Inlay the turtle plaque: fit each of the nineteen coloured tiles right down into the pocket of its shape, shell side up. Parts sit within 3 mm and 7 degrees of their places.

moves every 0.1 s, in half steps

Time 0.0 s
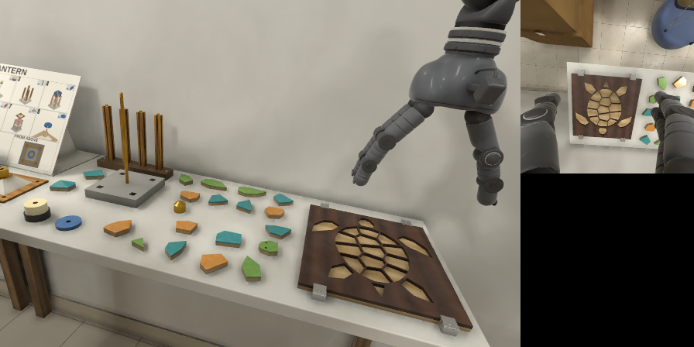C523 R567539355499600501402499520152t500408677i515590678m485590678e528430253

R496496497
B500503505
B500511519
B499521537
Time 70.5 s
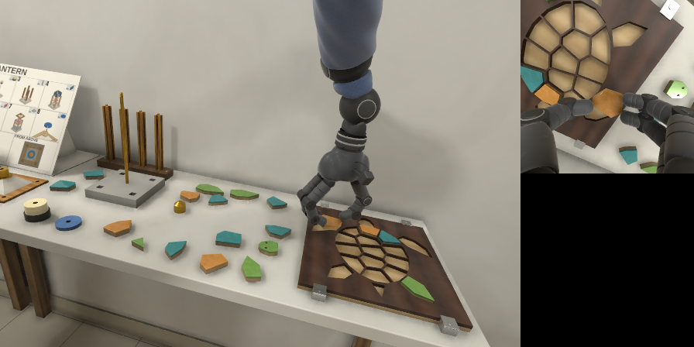C523 R552587401499600501403499474041t500468659i515531660m485531660e505447310

R588500421497510499500
R576506432499508498500
R559512447499506498500
R535520467
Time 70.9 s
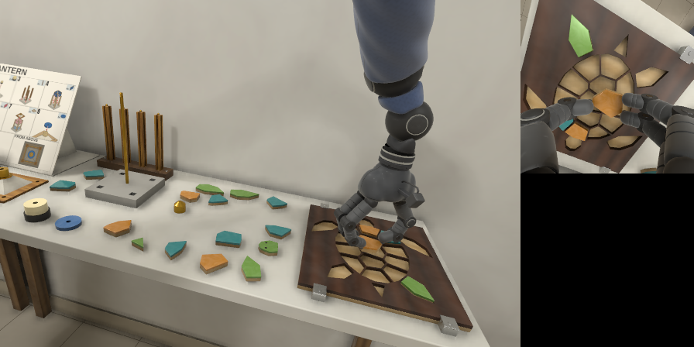C523 R571589384499600501402499481041t500468659i515531660m485531660e507450305

R513522485
R502514495
hold
hold
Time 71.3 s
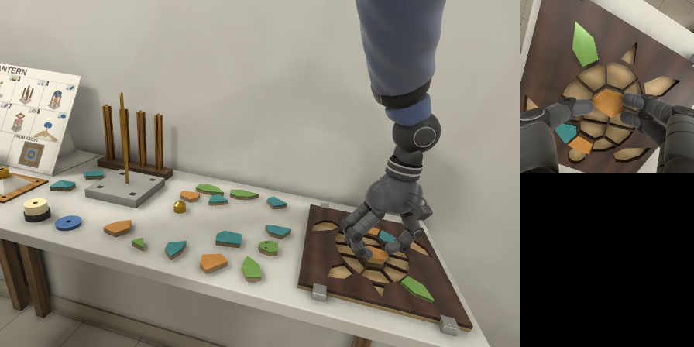C523 R573593383499600500402499482041t500468659i515531660m485531660e508452305

hold
R497500499494498501500
R496506502488496503500
R496512502
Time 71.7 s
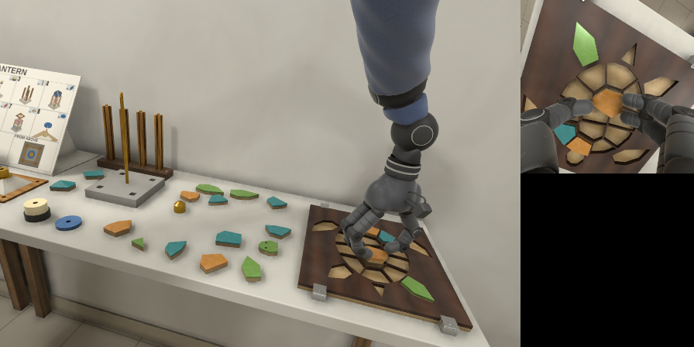C523 R573593383498600496402498480041t500468659i515531660m485531660e507453310

R497512499t500504498
R496508495
R496508495
hold
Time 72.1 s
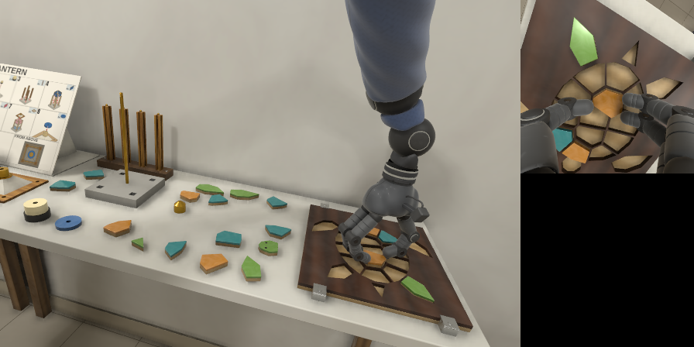C523 R573596383498600495402497480041t500468659i515531660m485532660e508455311

hold
hold
hold
Rt500502499i500499500m500498500
Rt500501500i500500501m500499500
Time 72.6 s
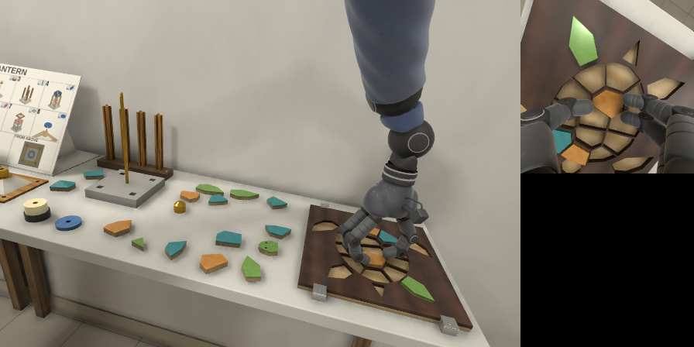C523 R573597383498600495402497480041t500468659i515531660m485532660e508455311

Rt500498500i500502500m500502500
Rt500497500i500503500m500503500
Rt500496500
hold
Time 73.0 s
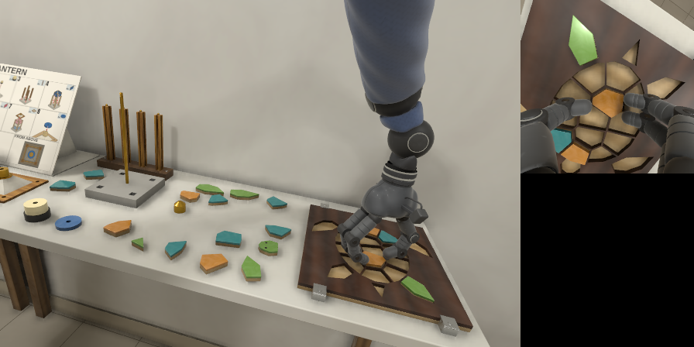C523 R573597383498600495402497480046t500465659i515534661m485534660e508455311

hold
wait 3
R496484497
R495470498
R479456508502502499500
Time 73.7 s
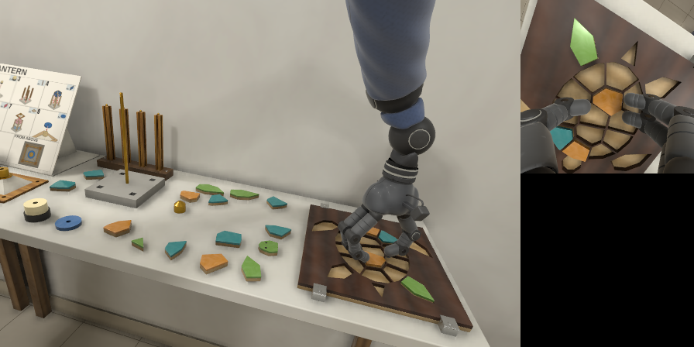C523 R573594383498600495402497480048t500464659i515534661m485534660e507454310

R460452519502504499500
R434460534502506499500
R414476547500508500500
R401488553500508500500
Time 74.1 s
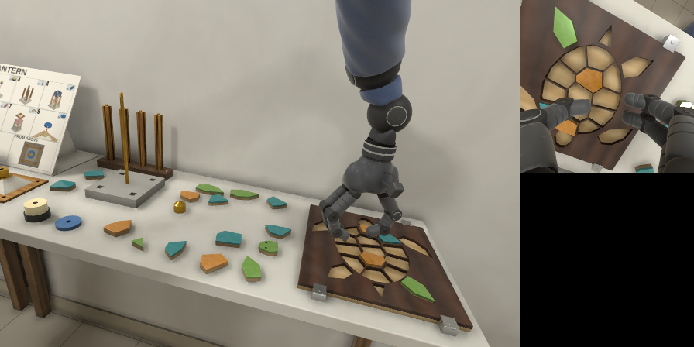C523 R560587390499600496401498484048t500464659i515534661m485534660e505448309

R394494556503510501500
R394496556503510501500
R394496556503510501500e498510528
R392496557501510502500
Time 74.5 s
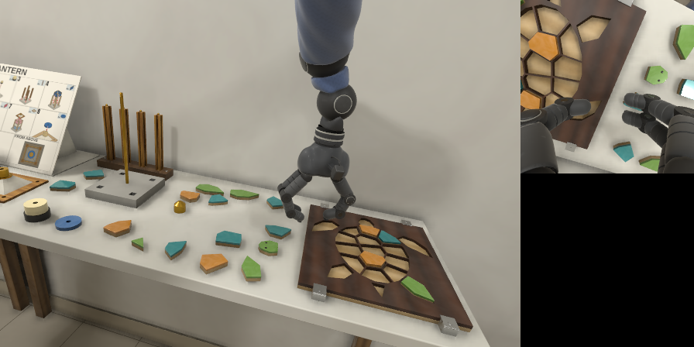C523 R538586403499600497400499492048t500464659i515534661m485534660e504447311

R391496555501512502500
R394498556503512501500
R394496556503510501500
R394496556503510501500
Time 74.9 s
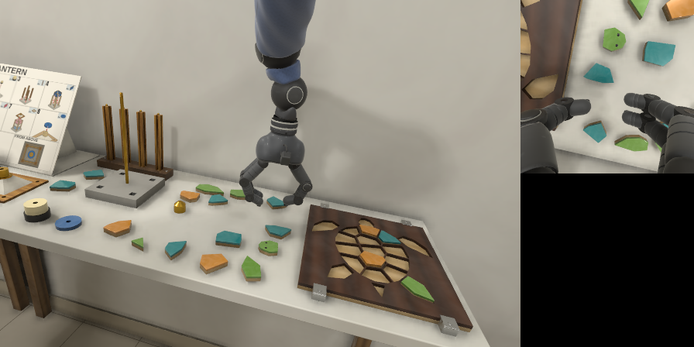C523 R515586415499600498400499500048t500464659i515534661m485534660e503449318

R392496557503510501500
R396498555503508501500e477498562
R403500552503508501500
R416508543503506501500
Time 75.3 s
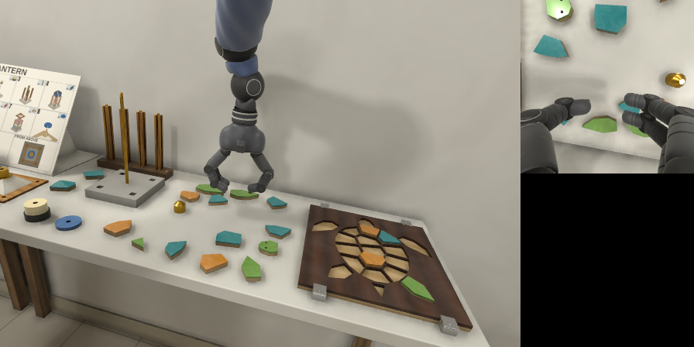C523 R493587428500600499400500507048t500464659i515534661m485534660e498447331

R436514533503504501500
R460520519503504501500
R479518508
R491510500
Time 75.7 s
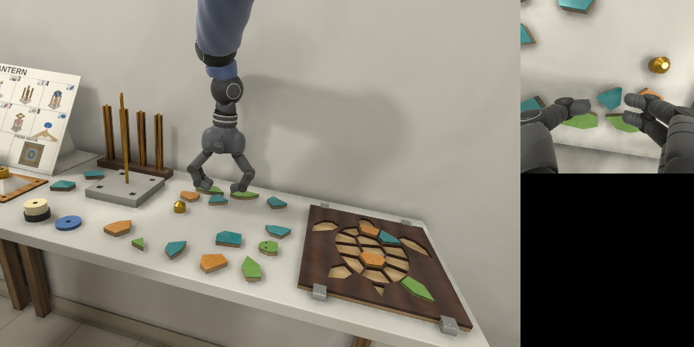C523 R484591433500600499400500510048t500464659i515534661m485535660e495449338

hold
hold
hold
R499508498
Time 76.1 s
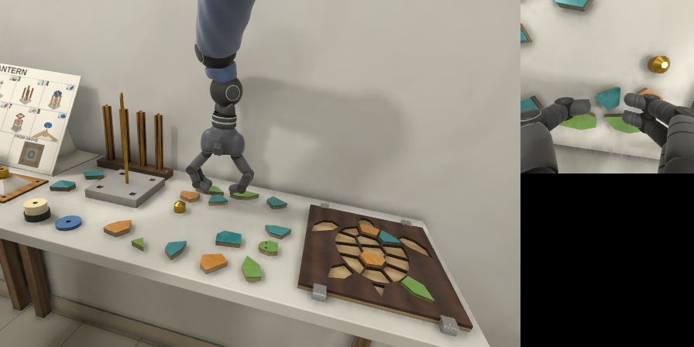C523 R483592433499600500400499510048t500464659i515534661m485535660e496449338

R499518498
R499522498
R499520498
R498516496
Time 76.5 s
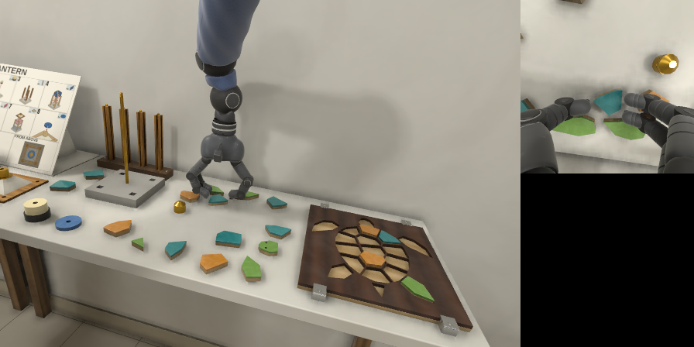C523 R484597433499600500400499510048t500464659i515534661m485535660e496451340

R499508498502500499500
R497500499
R496498497
hold
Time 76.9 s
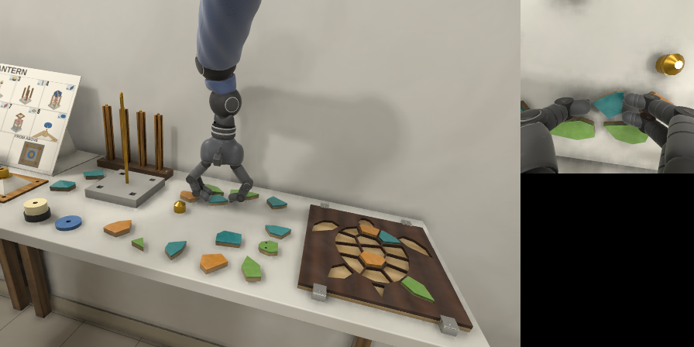C523 R484598433500600500400500510048t500464659i515534661m485535660e496452340

hold
Rt500504500i500496500m500496500
Rt500505500m500495500
Rt500504500m500495500
Ri500499500m500499500
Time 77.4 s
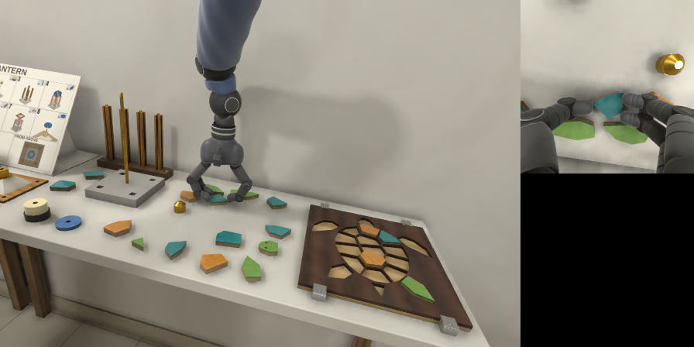C523 R484598433500600500400500510041t500467659i515531661m485531661e496452340

Rt500503499i500498499m500499499
Rt500504499i500497499m500498499
Rt500504498
Rm500497499
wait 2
R499484498
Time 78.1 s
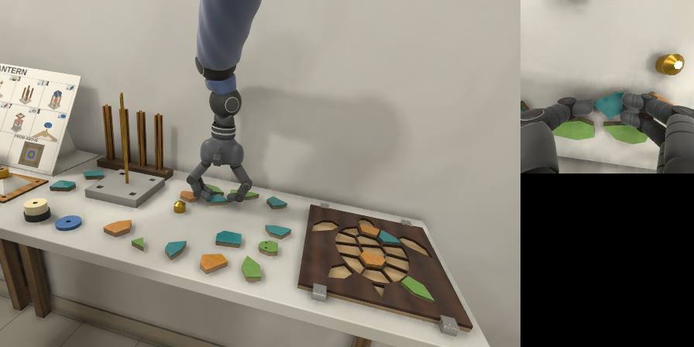C523 R484598433499600500400499510041t500468659i515531660m485531660e496452340

R501470497
R511454490500498500500
R529446477500496500500
R558452463500494500500
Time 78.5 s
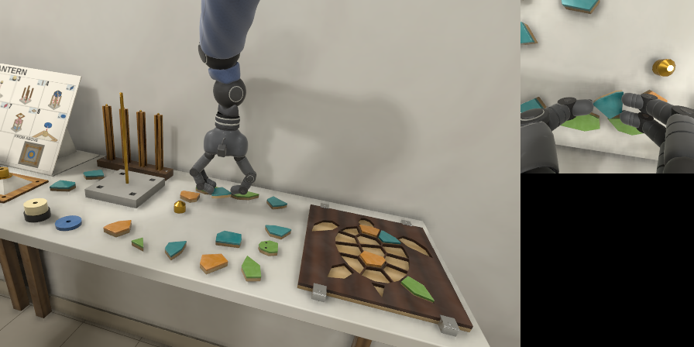C523 R487590432499600501400499508041t500468659i515531660m485531660e497449334

R582470449500494500500
R598484441499494498500
R603492437499492498500
R604496436499490498500
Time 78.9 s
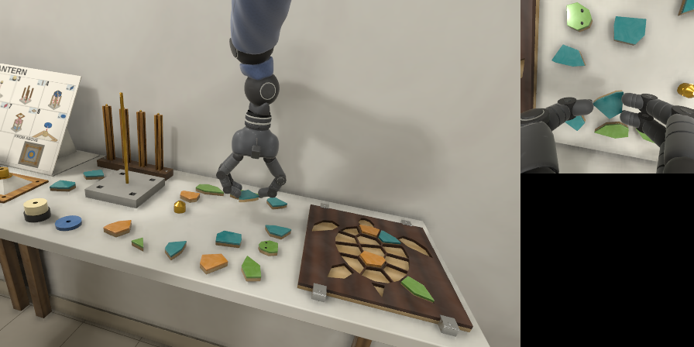C523 R507586420499600501400499503041t500468659i515531660m485531660e503450319

R603496434499490498500
R604496436499490498500e507496465
R604494436499490498500
R604494436498490496500
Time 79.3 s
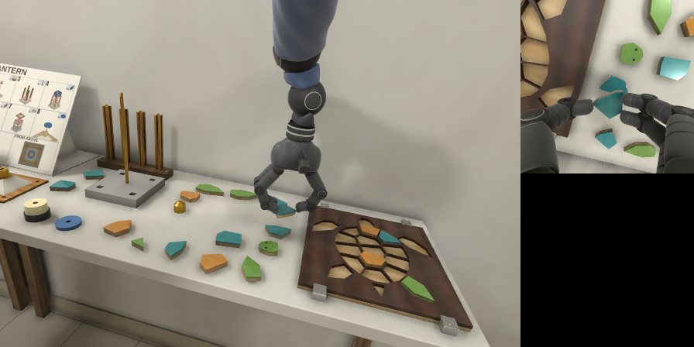C523 R529587407499600501400499495041t500468659i515531660m485531660e506449309

R604496436499490498500
R604498436499490498500
R602496435499492498500
R602496435499492498500
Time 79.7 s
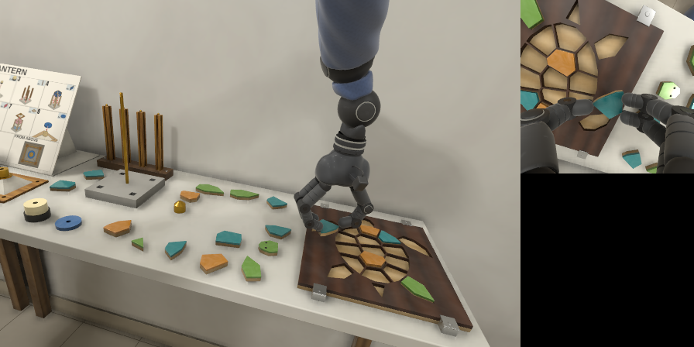C523 R549587395499600501401499488041t500468659i515531660m485531660e506448303

R603494437501492497500
R599496438501492497500
R594500441499492498500
R580508450499494498500
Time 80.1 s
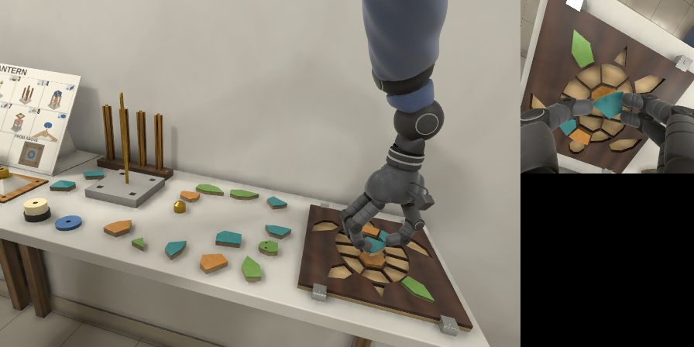C523 R574587380499600501402499482041t500468659i515531660m485531660e507449301

R561514461499496498500
R534520474
R512520488
R501512497
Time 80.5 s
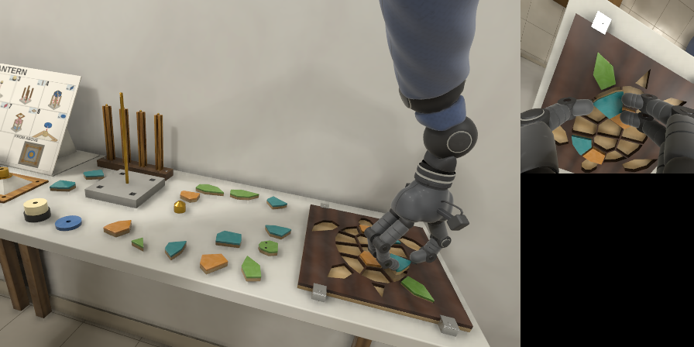C523 R583592374499600500402499480041t500468659i515531660m485531660e509453302

hold
hold
hold
hold
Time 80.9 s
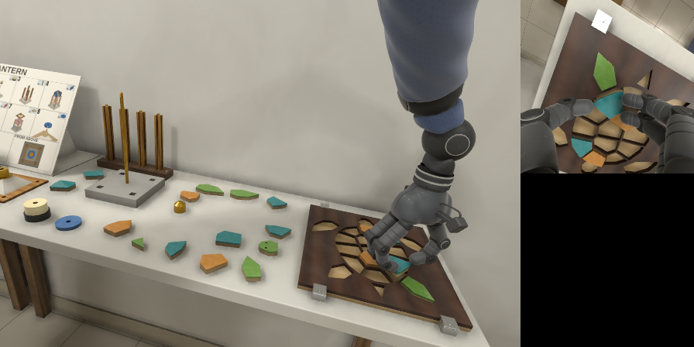C523 R583592374499600500402500480041t500468659i515531660m485531660e509454302

R496500497501498497500
R496502497
R496504497500498500500
R498506496
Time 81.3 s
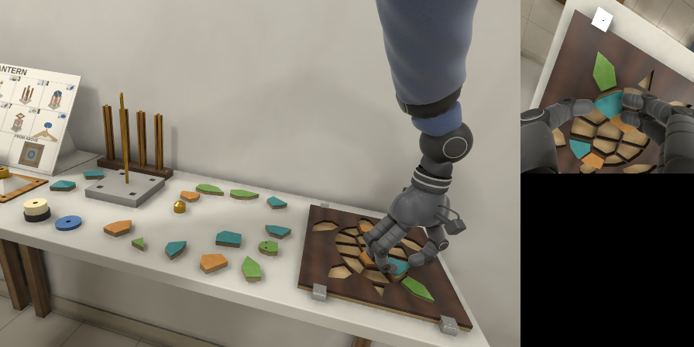C523 R583594374500600501402500479041t500468659i515531660m485531660e509454302

R499508498
R499504498
R496500497
hold
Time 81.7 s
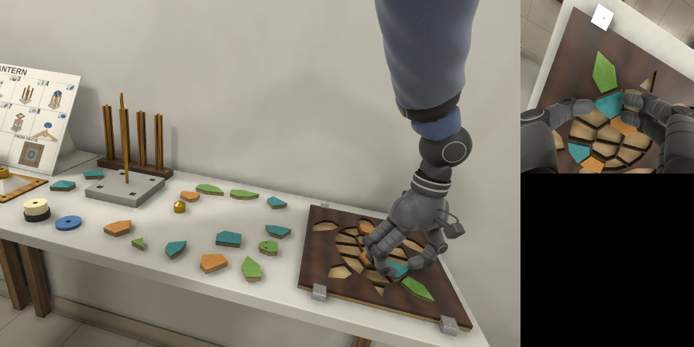C523 R583595374500600501402500479041t500468659i515531661m485531660e509455303

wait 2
Rt500502499i500499499m500498499
Rt500501500i500499500m500499500
Rt500498500i500502500m500502500
Rt500497500i500503500m500503500
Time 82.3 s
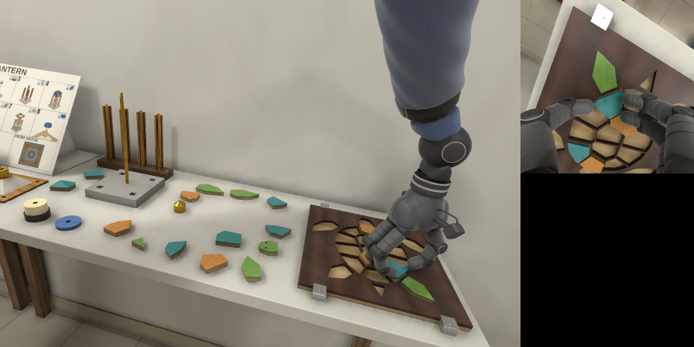C523 R583595374500600500402500479041t500468659i515531660m485532660e509455303

Rt500496500i500504500m500504501
Rm500502500
hold
hold
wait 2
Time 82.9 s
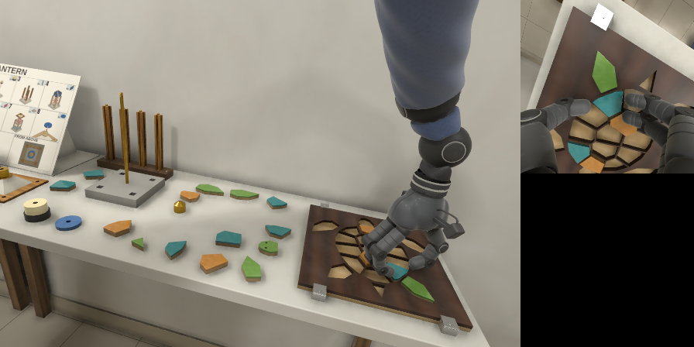C523 R583595374500600500402500479048t500464659i515535661m485535660e509455303

R497484499t500508500i500492500m500492500
R493470499500498500500t500501501i500499500m500499500
R472458498500494500500t500502499i500498499m500498499
R446458500500490500500t500505500i500494500m500495500
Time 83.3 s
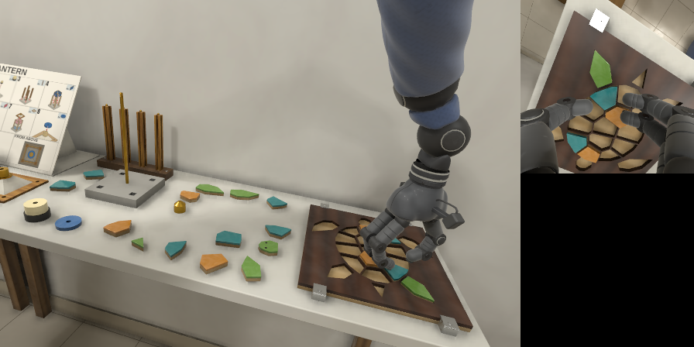C523 R579590375500600501403500476042t500467659i515532660m485532660e508451301

R416466501500488500500i500495500m500495500
R394480501500484500500t500505500i500495500m500495500
R381490502500480500500t500503500i500496500m500495500
R377496504501478502500e485468487
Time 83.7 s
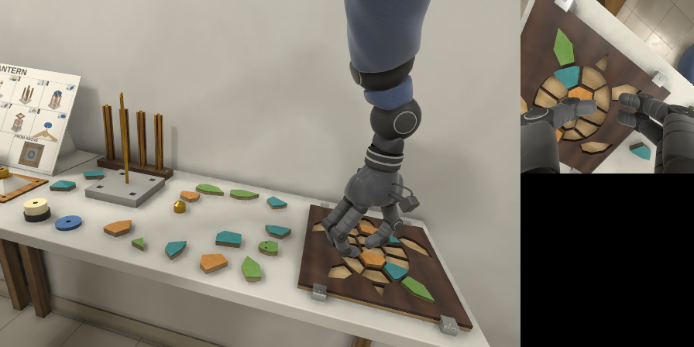C523 R557586376501600501407501463029t500473659i515525660m485525660e504440295

R375498503499478503500t500502500
R375498503499476503500t500500499i500498499m500499499
R375496503501476502500t500501500i500499500m500500499
R373498504501476502500t500500499i500498499m500499499
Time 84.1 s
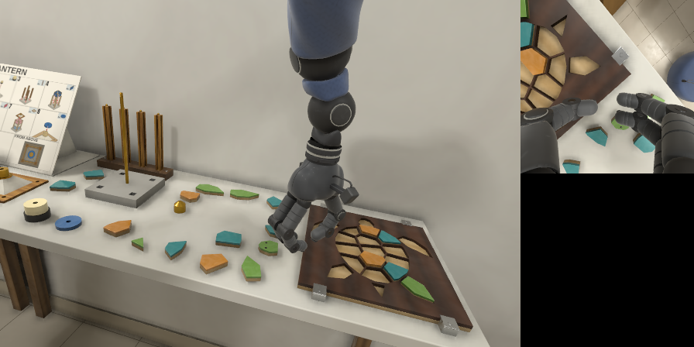C523 R530586377501600501415501448026t500474659i515523660m485523659e500432292

R373496504499474503500t500499500i500500501m500500501
R376496505499474503500t500501500i500501500
R376498505499474503500i500501500
R375498503501474502500
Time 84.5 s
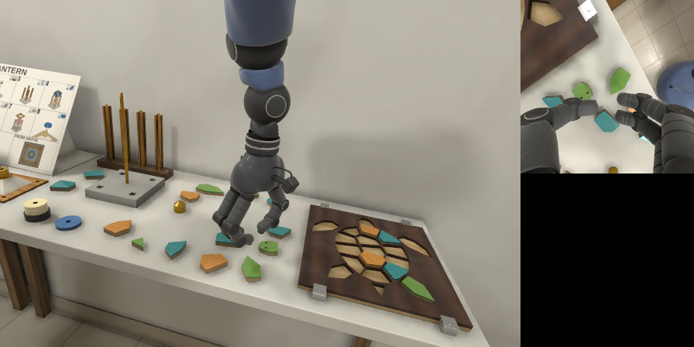C523 R503586378501600500426501432026t500475658i515524660m485523660e498429292

R375498503501474502500e496498520
R375496503499476503500e497500526
R376496505499478503500e500508531
R376498505499478503500e503512534
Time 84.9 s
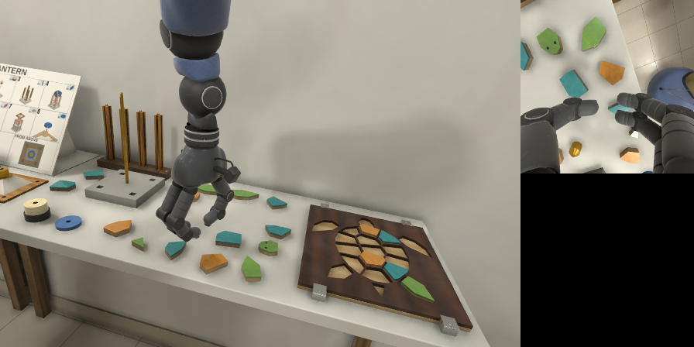C523 R477586380501600500440501420025t500475658i515524660m485523660e496427297

R379500503501480502500e503514538
R385502503501482502500e504518545
R402508504499484503500e505522547
R421516503499488503500e508524543
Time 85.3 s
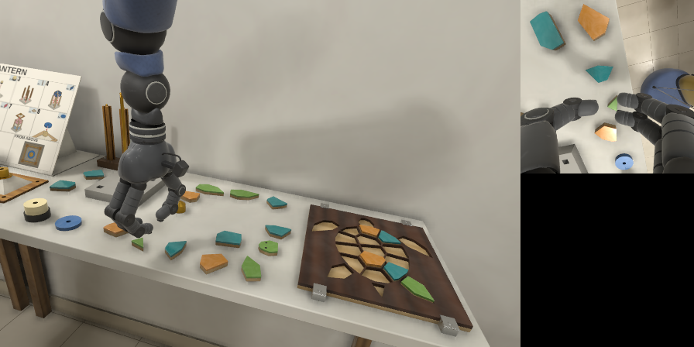C523 R454588381500600500450500413025t500475658i515524660m485523660e496430307

R452520501501492502500
R475520499
R490512498501498502500
R495502498
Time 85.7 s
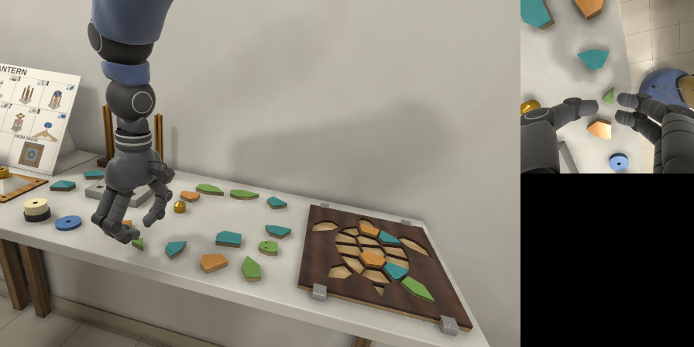C523 R449592381500600500453500412025t500475658i515524660m485523660e497434313

hold
hold
R499506498
R499518498
R499524498
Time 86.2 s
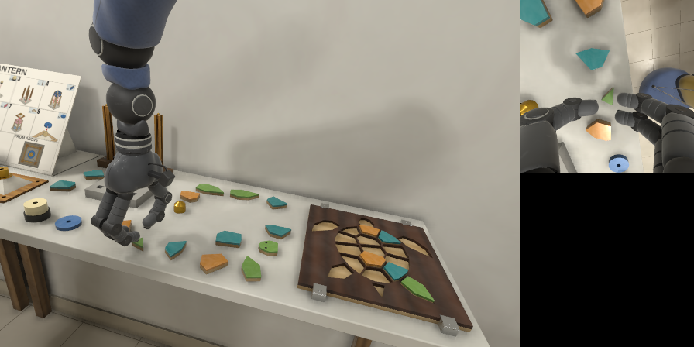C523 R449594381499600500453500412025t500475658i515524660m485523660e498436314

R499522498
R498516496
R496510497
hold
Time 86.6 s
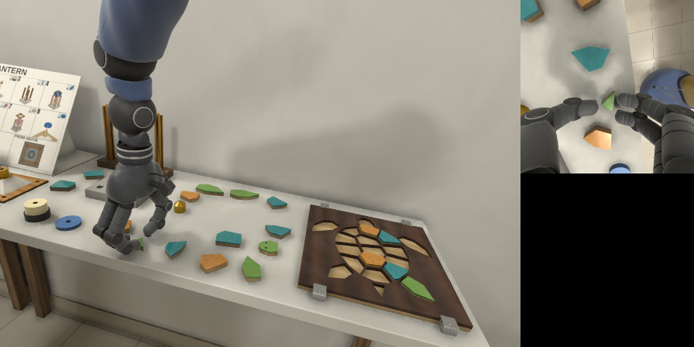C523 R449598381499600500453500412025t500475658i515524660m485523660e499439316

hold
hold
Rt500505500i500495500m500495499
hold
Ri500495500m500495500
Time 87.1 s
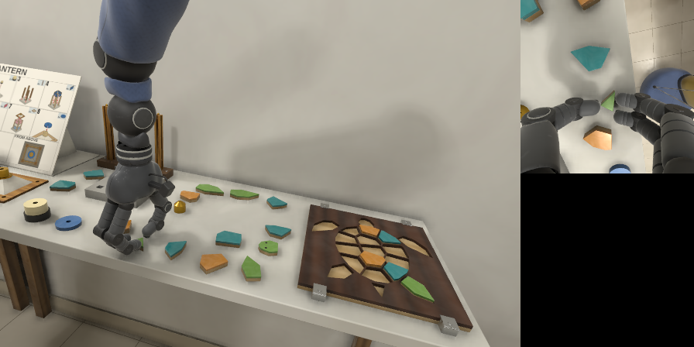C523 R449598381499600500453500412021t500478658i515522660m485521660e499439316

Rt500503500i500495500m500495500
Ri500495500m500495500
Rt500499500
Rt500500499i500500499m500499499
